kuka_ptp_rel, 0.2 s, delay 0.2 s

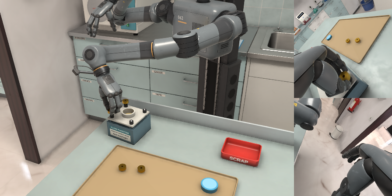R joints 39 71 -5 139 71 -104 58, 478 -226 1186, 1 0 -100, 100 0 1, 96, tips 17 -13 122, 29 106 123, 6 107 125, -18 107 121. L joints 85 22 -81 59 71 -111 143, 665 96 982, 0 -1 -100, 4 -100 1, 18, tips 17 -30 123, 25 -65 124, 6 -64 125, -13 -42 57. Torso joints 667. Base. Camera 1141 962 1570, -53 -70 -49, -78 62 -3

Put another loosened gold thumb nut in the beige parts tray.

R: PTP_REL {A1 -0.17, A2 0.01, A3 0.11, A4 -0.07, A5 -0.03, A6 0.08, A7 -0.13}
L: PTP_REL {A1 0.04, A2 -0.21, A3 -0.04, A4 -0.31, A5 -0.02, A6 0.02, A7 -0.10}
L: GRIP(4.0)
L: SET_thumb({thumb_x 0.0, thumb_y 3.0, thumb_z 1.0})
L: SET_index({index_x 0.8, index_y -2.7, index_z 0.5})
L: SET_middle({middle_x 0.0, middle_y -1.6, middle_z 1.5})
